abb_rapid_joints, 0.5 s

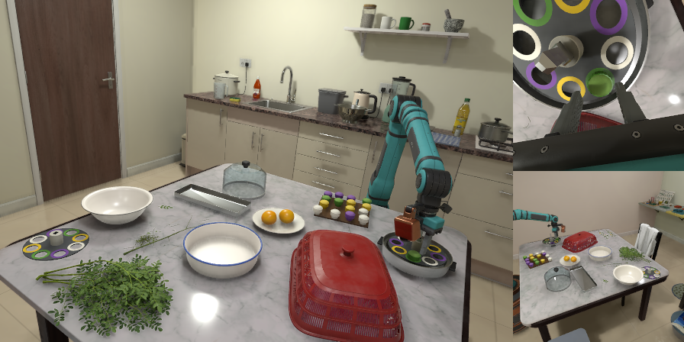R joints -42 10 99 0 70 49, 571 461 88, 1 0 -100, 11 99 0, 48. Base. Camera 1602 875 654, -59 -73 -34, -79 60 9
MoveAbsJ [-42.2,10.3,99.4,-0.3,69.6,48.6], vmax, fine, tool0;
g_MoveTo 47.8;
Set_base [0.0,0.0,0.0];

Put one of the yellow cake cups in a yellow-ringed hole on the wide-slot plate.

MoveAbsJ [-35.4,2.0,105.2,-0.2,72.1,41.7], vmax, fine, tool0;
